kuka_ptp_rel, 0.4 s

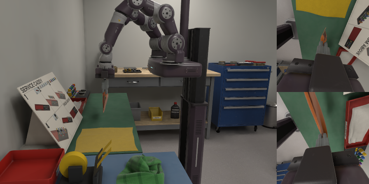R joints -34 39 19 86 -2 34 -52, 431 60 171, 3 0 -100, 100 -4 3, 3. L joints 9 22 36 96 1 25 77, 427 247 172, 3 0 -100, 100 -6 3, 4. Torso joints 846. Base. Camera 389 1393 431, -12 -97 -22, -99 12 1

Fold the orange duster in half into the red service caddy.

R: PTP_REL {A1 5.06, A2 -0.96, A3 0.84, A4 1.01, A5 -1.95, A6 -2.90, A7 -3.85}
R: GRIP(0.0)
L: PTP_REL {A1 -5.76, A2 1.70, A3 -0.74, A4 -2.52, A5 -0.26, A6 -1.00, A7 6.41}
L: GRIP(4.8)
